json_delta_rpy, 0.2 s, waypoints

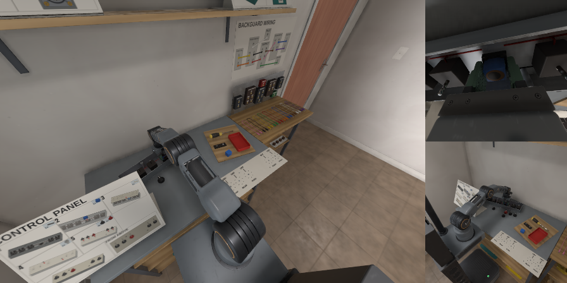R 671 67 40, 0 1 -100, 27 -96 -1, 42. Base. Camera 9 122 750, 59 -39 -71, -54 -84 0

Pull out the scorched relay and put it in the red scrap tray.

{"arm": {"position": {"x": 0.3, "y": 0.0, "z": 0.7}, "rotation": {"roll": -0.3, "pitch": -0.4, "yaw": 0.0}, "grip": 0.07}}
